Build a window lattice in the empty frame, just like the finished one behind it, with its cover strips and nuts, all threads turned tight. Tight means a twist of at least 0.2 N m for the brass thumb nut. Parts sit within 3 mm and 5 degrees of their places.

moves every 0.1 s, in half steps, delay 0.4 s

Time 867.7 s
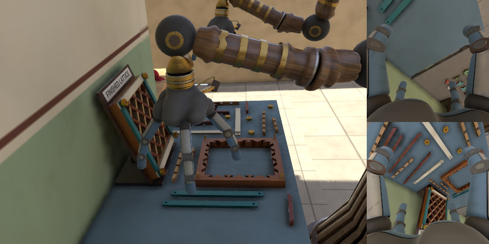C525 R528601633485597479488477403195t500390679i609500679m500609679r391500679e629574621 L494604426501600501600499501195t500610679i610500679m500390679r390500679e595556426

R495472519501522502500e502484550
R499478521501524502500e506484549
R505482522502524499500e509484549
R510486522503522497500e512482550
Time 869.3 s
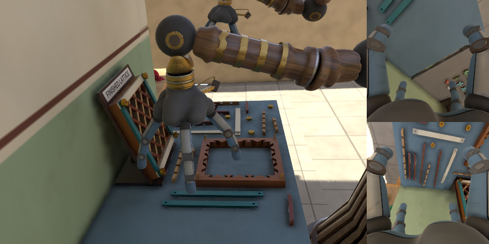C525 R535593646484599497428486432195t500390679i609500679m500609679r391500679e644561659 L494604427501600501600499501195t500610679i610500679m500390679r390500679e595556426

R546524509500516490500e528486521
R543522509501516492500e525486518 L503498500
R541520506499514493500e524488517
R538518505499512493500e521490514
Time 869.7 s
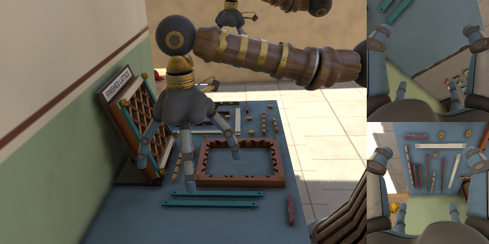C525 R545598649490599499418491443195t500390679i609500679m500609679r391500679e652558665 L494604427501600501600499501195t500610679i610500679m500390679r390500679e595556426

R534516503499510493500e519492510
R530514502499508496500e516492510
R525510503499508496500e515494509
R523508502499506496500e508494506
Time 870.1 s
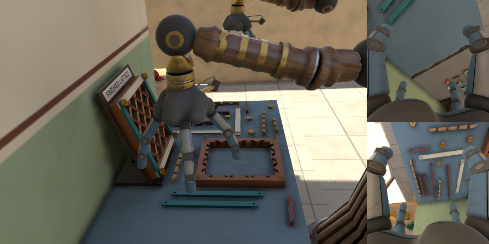C525 R554603651495600500412496453195t500390679i609500679m500609679r391500679e658555668 L494604427501600501600499501195t500610679i610500679m500390679r390500679e595556426

R517506502500504497500e505496503
R510504502e501498502
hold
R503500497499500498500
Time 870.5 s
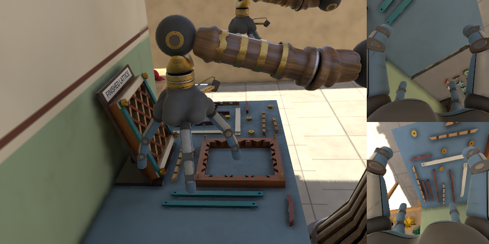C525 R560606651499600500409499459195t500390679i609500679m500609679r391500679e662554670 L494604427501600501600499501195t500610679i610500679m500390679r390500679e595556426

hold
hold
hold
hold
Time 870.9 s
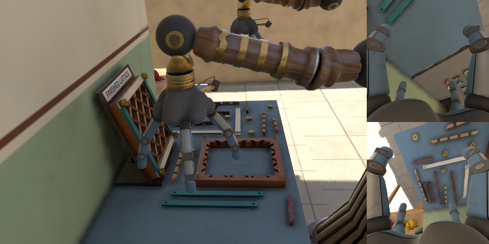C525 R561607652500600500408500460195t500390679i609500679m500609679r391500679e663554670 L494604427501600500600499501195t500610679i610500679m500390679r390500679e595556426

R503498500
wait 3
R503504500 L503504500
R503514500e500514500 L503514500e497512497
R504526499e498530501 L503526500e497526497
R504536499e498540501 L502536499e499538498
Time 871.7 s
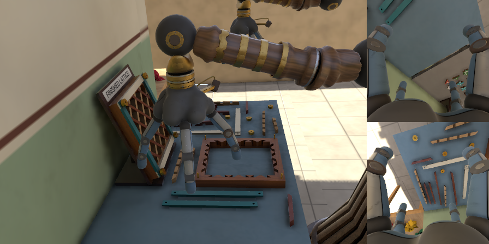C525 R562607652500600499408500460195t500390679i609500679m500609679r391500679e663554670 L494604427501600500600499501195t500610679i610500679m500390679r390500679e595556426

R503544500e499542498 L502544499e498542501
R500552500e499544498 L503550500e500542503
R502548499e499542498 L503548500e500542503
R503542500e500540500 L503542500e498540501
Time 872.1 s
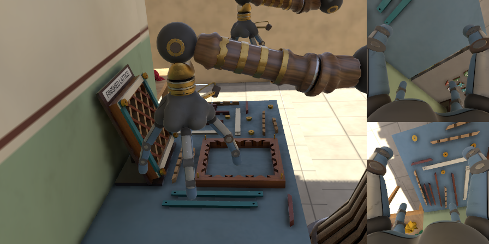C525 R562613651500600499408500460195t500390679i609500679m500609679r391500679e663559670 L494610427501600500600499501195t500610679i610500679m500390679r390500679e595562426

R503536500e498540501 L503536500e497538500
R503536500e497540500 L502536499e499538498
R502538499e497540500 L502538499e497538500
R502540499e497540500 L503540500e497538500
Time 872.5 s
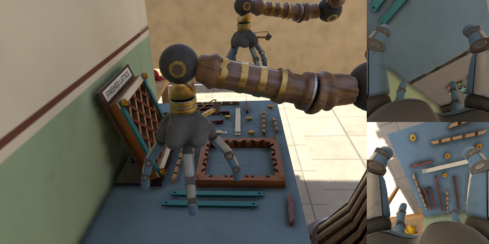C525 R562624652500600499408500460195t500390679i609500679m500609679r391500679e663569670 L494621427501600501600499501195t500610679i610500679m500390679r390500679e595571426

R503540500e498540501 L503538500e497540500
R503538500e498540501 L502536499e497540500
R500538500e497540500 L503538500e497540500
R500538500e497540500 L503540500e497538500
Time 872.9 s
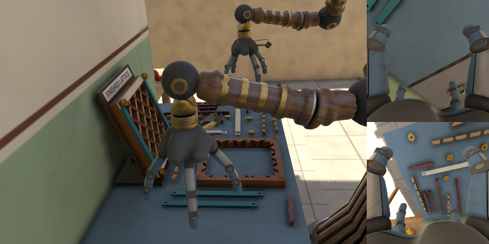C525 R562633651500600499408500460195t500390679i609500679m500609679r391500679e663578670 L494630427501600501600499501195t500610679i610500679m500390679r390500679e595580426

R503540500e498540501 L503540500e497538500
R503538500e498540501 L502536499e497538500
R502534499e498540501 L502532499e497538500
R502526499e495538504 L501526502e496536498
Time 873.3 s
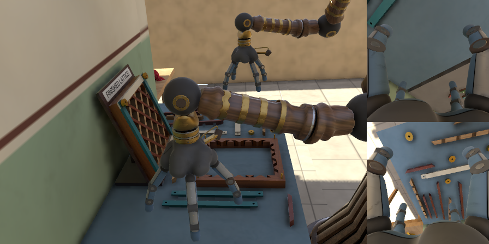C525 R562642652500600499408500460195t500390679i609500679m500609679r391500679e663587670 L494639427501600500600499501195t500610679i610500679m500390679r390500679e595589426

R503514500e497524503 L501514502e497522497
hold
hold
hold
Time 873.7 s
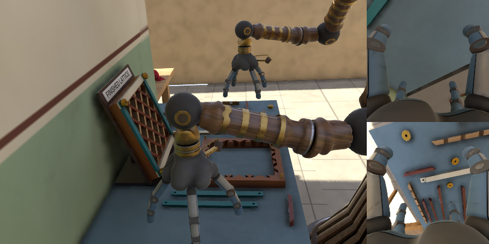C525 R562649651500600499408500460195t500390679i609500679m500609679r391500679e663596670 L494646427501600501600499501195t500610679i610500679m500390679r390500679e595598426

hold
hold
Ri502500499r498500499
Ri511500496r489500496
Ri517500492r483500492
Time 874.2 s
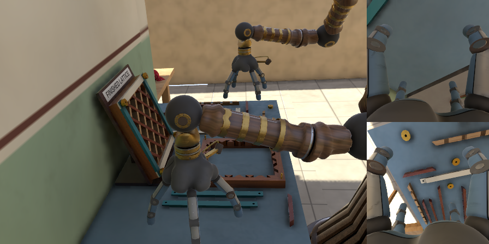C525 R562650652500600499408500460195t500390679i609500679m500609679r391500679e663596670 L494646427501600500600499501195t500610679i610500679m500390679r390500679e595599426

Ri523500487r477500487
Ri525500484r475500484
Ri519500487r481500487
Ri511500491r489500491
hold
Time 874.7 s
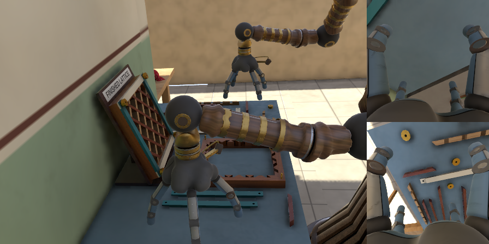C525 R562650652500600499408500460195t500390679i626500671m500609679r374500671e663596670 L494647427501600500600499501195t500610679i610500679m500390679r390500679e595599426

hold
R503500495t500505500m500495500e498494507 L512498496500502500500
R506500488t500510500i501500500m500490500e499488514 L524494491
R509500482500502500500t500512500m500489500e500486516 L540488486500508500500
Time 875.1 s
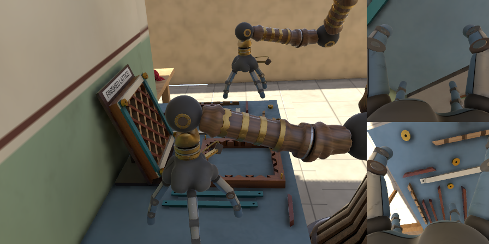C525 R562650652500600499408500460195t500390679i645500658m500609679r355500658e663596670 L494647427501600500600499501195t500610679i610500679m500390679r390500679e595599426

R509500482500504500500t500509500m500489500e500488513 L553484480500514500500
R510500477500506500500t500507500m500489500e498484517 L565482478500522500500
R513500471500510500500t500505500m500489500e496480521 L571482476500530500500
R513502471500512500500t500505500m500489500e496480521 L571482473500532500500
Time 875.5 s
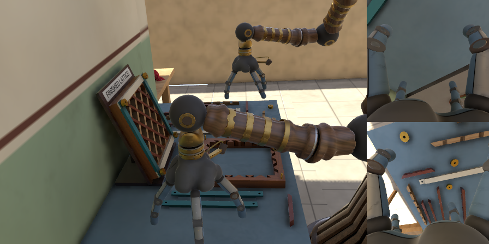C525 R563650649501600499408500461180t500400679i647500657m500600679r354500657e663594672 L499645425501600500600499498195t500610679i610500679m500390679r390500679e599600425

R512502470498514501500t500506500m500489500e495480519 L571480473499532498500e554506477
R513500469500516500500t500507500m500489500e494480518 L569480474500530497500e557492459
R513500466500518500500t500508500m500489500e493482516 L568482473500530497500e561484451
R512502464500518500500t500508500m500489500e490482516 L564484477502524499500e556484455
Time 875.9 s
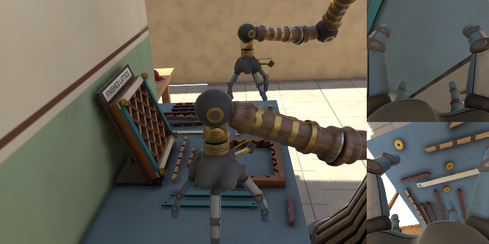C525 R565650643500600500405500468158t500409679i646500657m500586679r354500657e663591676 L513641419499600500597501477195t500610679i610500679m500390679r390500679e612605424

R515502465500518500500t500508500m500489500e489484514 L556486480502516499500e549484462
R515500467498518501500t500508500m500488500e495496504 L541488484e534488472
R513502466497518500500t500508500m500488500e494500499 L530492489500502497500e520490481
R513502466499520498500t500508500m500488500e488494504 L516496495
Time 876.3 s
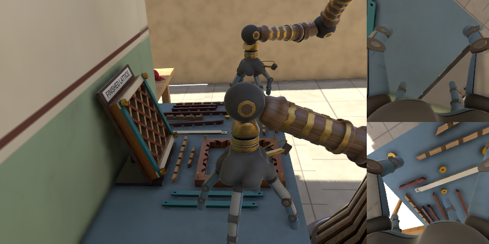C525 R567651636500600500402500481135t500418679i646500658m500573679r354500657e661586680 L527637414499600500590501457195t500610679i610500679m500390679r390500679e626603415

R515502465500520500500t500510500m500487500e492500499
R515502465500518500500t500511500m500487500
R513502466500518500500t500512500m500487500e494508492
R513502466500518500500t500512500m500487500e485494504
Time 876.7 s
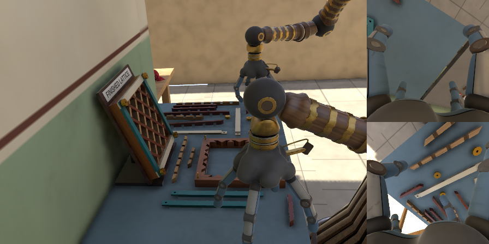C525 R570651628500600500400500496111t500429679i646500658m500559679r354500657e659585681 L534635412500600500589500453195t500610679i610500679m500390679r390500679e632602411

R515504467500516500500t500513500m500487500e489500499
R513508469500512500500t500513499m500487499
R512508470500510500500t500513499m500486499
R513510471497506500500t500513500m500487500
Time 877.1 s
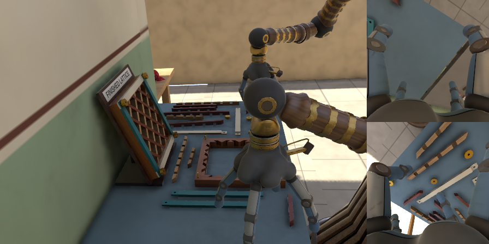C525 R573652621500600500401500511080t500443679i646500658m500543679r354500657e657586680 L534635411500600500589500454195t500610679i610500679m500390679r390500679e631601411

R513514474498504501500t500511500m500489500
R507526484500502500500t500512500m500494500
R503538495t500512500m500496499
R503540500t500512500
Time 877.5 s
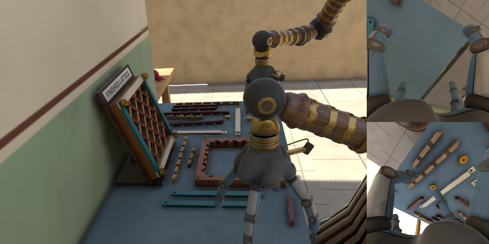C525 R575654614500600500402500519048t500460679i646500658m500527679r354500657e657590677 L534636412500600500589500454195t500610679i610500679m500390679r390500679e631601411

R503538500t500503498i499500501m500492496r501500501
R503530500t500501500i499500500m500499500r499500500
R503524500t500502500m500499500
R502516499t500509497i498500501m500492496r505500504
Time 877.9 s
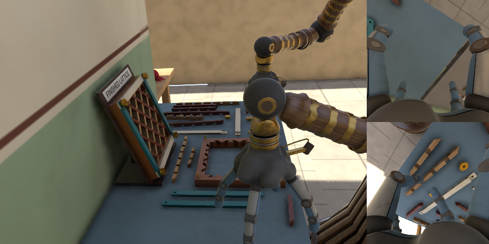C525 R576661612500600500402500520026t500475679i646500658m500521679r354500657e658592675 L534636412500600500589500454195t500610679i610500679m500390679r390500679e631601411

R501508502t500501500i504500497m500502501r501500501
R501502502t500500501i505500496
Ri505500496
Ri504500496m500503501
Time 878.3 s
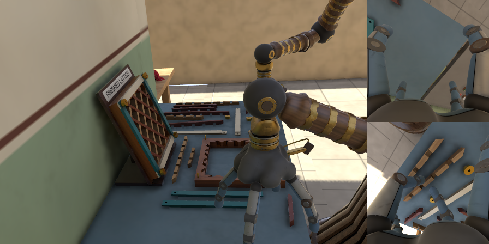C525 R576667611500600500402500520017t500480678i640500663m500516677r355500658e658592674 L534635412500600500589500454195t500610679i610500679m500390679r390500679e631601411

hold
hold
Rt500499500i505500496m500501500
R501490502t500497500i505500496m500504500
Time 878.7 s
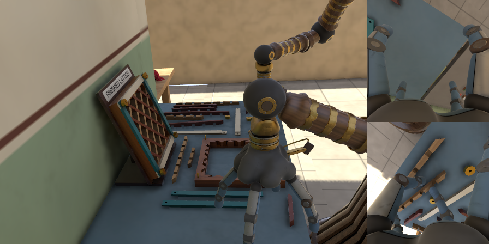C525 R576667611500600500402500520020t500480679i644500659m500519679r354500657e658592674 L534635412500600500589500454195t500610679i610500679m500390679r390500679e631601411

R501478504i503500497
R502464519
R502458537500502500500t500499500i501500499
R501474561
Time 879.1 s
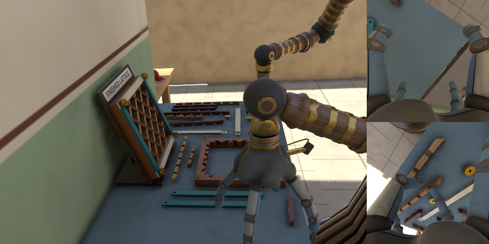C525 R576666612500600500402500520023t500479679i646500658m500521679r354500658e658592675 L534636412500600500589500454195t500610679i610500679m500390679r390500679e631601411

R499498575
R500522564500502500500
R502538540
R501536520
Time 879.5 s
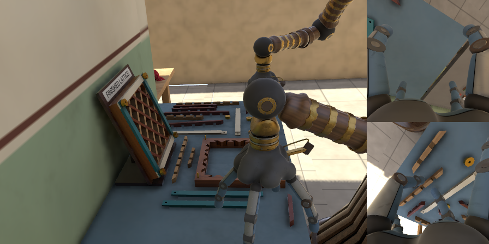C525 R576659620500600500402500520028t500476679i644500659m500524679r354500658e661588679 L534636411500600500589500454195t500610679i610500679m500390679r390500679e631601411

R501524507
R503512500
hold
hold
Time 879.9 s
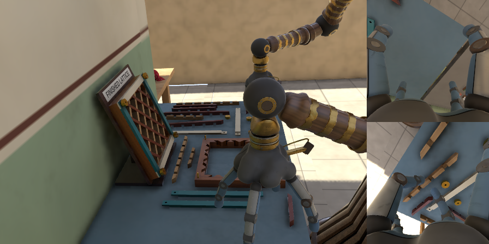C525 R575666630500600500402500521028t500476679i645500659m500524679r354500658e666586681 L534635412500600500589500454195t500610679i610500679m500390679r390500679e631601411

hold
hold
R501500504
R502500509
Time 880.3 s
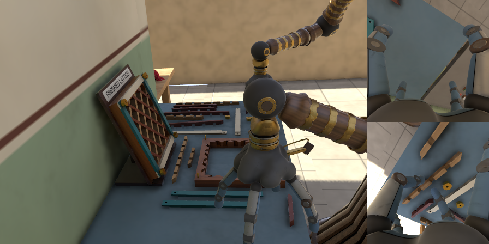C525 R576667630500600500402500521028t500476679i645500659m500524679r354500658e666586680 L534635412500600500589500454195t500610679i610500679m500390679r390500679e631601411

R502502512
R502502512
R502504509
R502508506
R501510502
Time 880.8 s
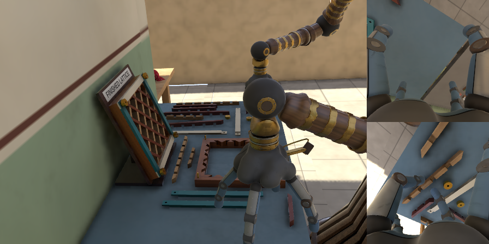C525 R575668631500600500402500521028t500476679i645500659m500524679r354500658e666586681 L534635412500600500589500454195t500610679i610500679m500390679r390500679e631601411

R502510499
R502510499
R503508500
R503506500
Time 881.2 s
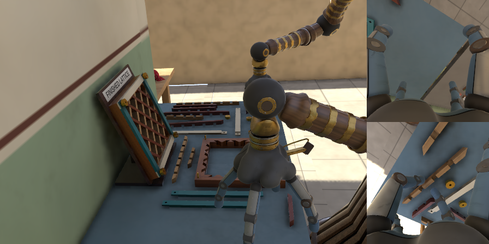C525 R575669632500600500402500521028t500476679i645500659m500524679r354500658e666586681 L534635412500600500589500454195t500610679i610500679m500390679r390500679e631601411

R503506500
R503504500
R503504500
R503506500
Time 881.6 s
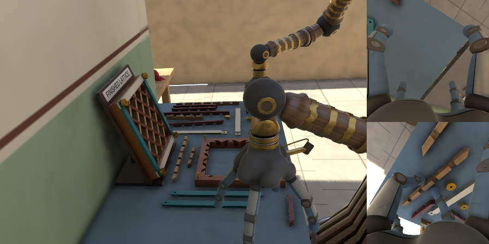C525 R575671632500600500402500521028t500476679i645500659m500524679r354500658e667586680 L534635412500600500589500454195t500610679i610500679m500390679r390500679e631601411

R502506499
R502504499
R503504500
R503504500
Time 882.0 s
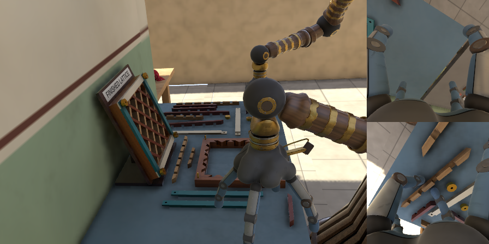C525 R575673632500600500402500521028t500476679i645500659m500524679r354500658e667586680 L534635412500600500589500454195t500610679i610500679m500390679r390500679e631601411

R503506500
R503500500
hold
hold
hold
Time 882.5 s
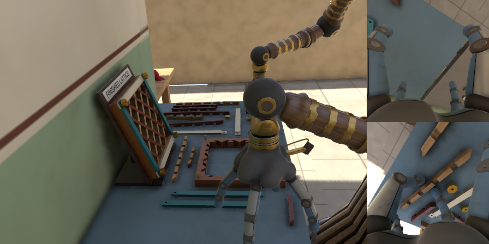C525 R576673632500600500402500521028t500477679i645500659m500524679r354500658e667587680 L534636412500600500589500454195t500610679i610500679m500390679r390500679e631601411

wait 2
R500496500i501500499m500499501
R500492500t500504500m500496500
Rm500495500
R503496500t500505500i502500498m500494499
Rt500504500m500495500
Rt500504500m500495500
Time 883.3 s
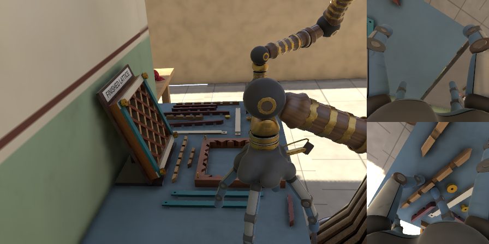C525 R575673632500600500402500521026t500477679i644500659m500523679r354500658e666587680 L534635412500600500589500454195t500610679i610500679m500390679r390500679e631601411

Rt500505500m500495500
Rt500505500m500495500
Rt500505500m500494500
Rt500502498m500495497
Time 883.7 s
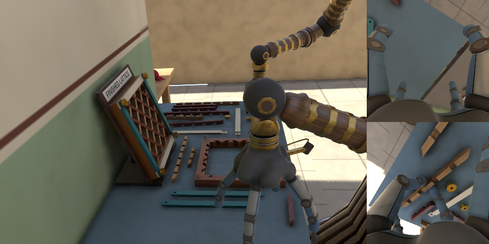C525 R575672632500600500402500521014t500483679i643500660m500517679r354500658e667586680 L534635412500600500589500454195t500610679i610500679m500390679r390500679e631601411

Rt500507495i499500500m500487491r503500503
Rt500513491i495500504m500480486r508500506
Ri493500506m500480487r509500508
Rt500513492i494500505r508500506
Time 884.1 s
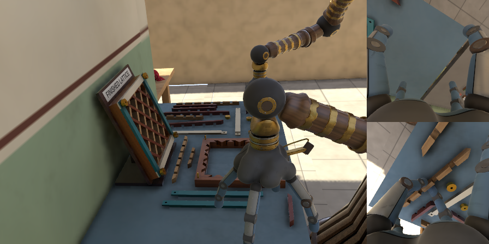C525 R575672632500600500402500521008t500486680i643500660m500514680r354500658e667586680 L534635412500600500589500454195t500610679i610500679m500390679r390500679e631601411

Ri495500503r508500506
Ri496500503r508500506
Ri498500501r508500505
Ri503500498r497500498
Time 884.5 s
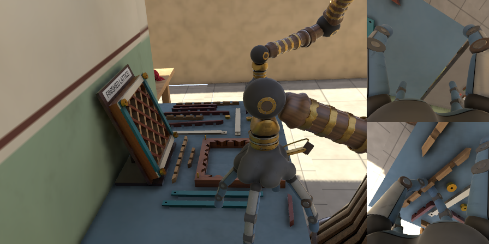C525 R575672632500600500402500521006t500487678i635500667m500513678r363500665e667586680 L534635412500600500589500454195t500610679i610500679m500390679r390500679e631601411

Ri503500498r497500498
Ri503500498
Ri503500498r497500498
Ri503500498r497500498
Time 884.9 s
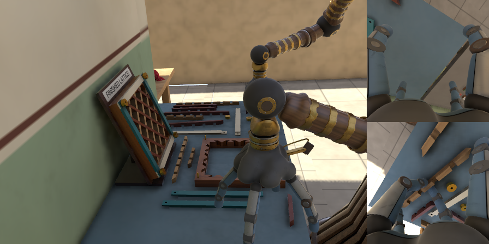C525 R575672632500600500402500521006t500487678i629500671m500513678r370500670e667586680 L534635412500600500589500454195t500610679i610500679m500390679r390500679e631601411

Rr497500498
Ri503500498r497500498
hold
hold
hold
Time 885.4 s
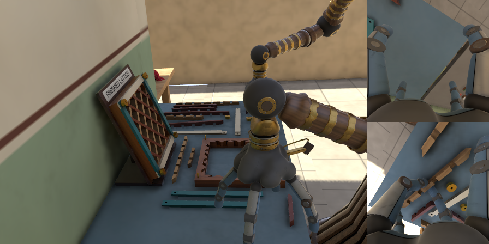C525 R575672632500600500402500521006t500487678i634500668m500513678r364500666e667586680 L534635412500600500589500454195t500610679i610500679m500390679r390500679e631601411

Ri503500498r497500497
hold
Ri503500498
Ri503500498r497500497
Rr497500497
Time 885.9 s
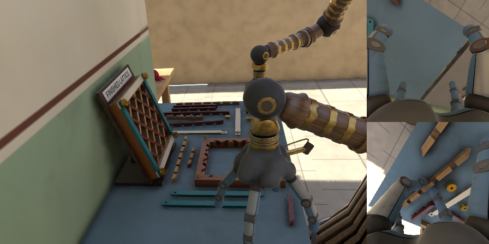C525 R575672632500600500402500521006t500487678i637500666m500513678r361500664e667586680 L534635412500600500589500454195t500610679i610500679m500390679r390500679e631601411

Ri503500497
Rr497500497
hold
hold
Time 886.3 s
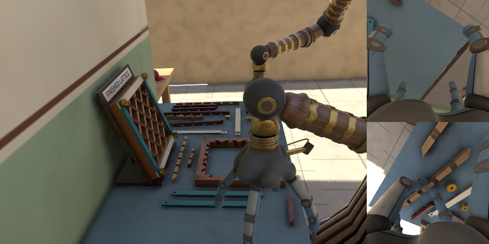C525 R575672632500600500402500521006t500487678i639500664m500513678r358500661e667586680 L534635412500600500589500454195t500610679i610500679m500390679r390500679e631601411

R503496500
R503492500
R503484500
R502476499
R500464497
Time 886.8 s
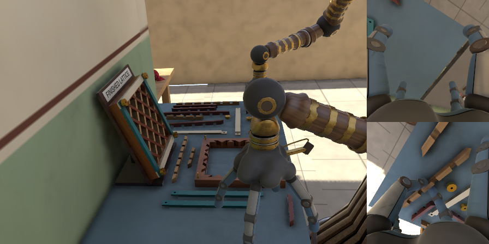C525 R575672632500600500402500521006t500487678i637500665m500513678r355500658e667586680 L534635412500600500589500454195t500610679i610500679m500390679r390500679e631601411

R497450493
R486444470500496500500
R475446441500492500500
R464464418500486500500
